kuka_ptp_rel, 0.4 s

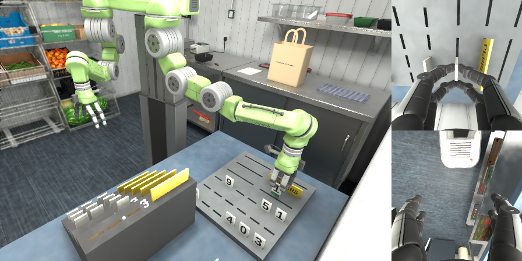R joints -32 -58 96 80 105 165 47, 314 -48 162, 0 0 -100, 0 100 0, 126, tips 18 -74 147, 18 74 147, -18 74 147, -18 -74 147. L joints 85 36 36 25 41 -119 -55, 133 774 92, 0 0 -100, -98 18 0, 0, tips 18 7 146, 18 -9 146, -18 -5 145, -18 5 145. Torso joints 763. Base. Camera 814 840 678, -72 -46 -52, -56 83 4

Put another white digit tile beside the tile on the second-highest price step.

R: PTP_REL {A1 0.08, A2 0.07, A3 -0.04, A4 -0.05, A5 0.05, A6 -0.03, A7 -0.05}
L: PTP_REL {A1 -1.60, A2 -0.10, A3 1.58, A4 -0.34, A5 0.42, A6 -1.62, A7 0.96}
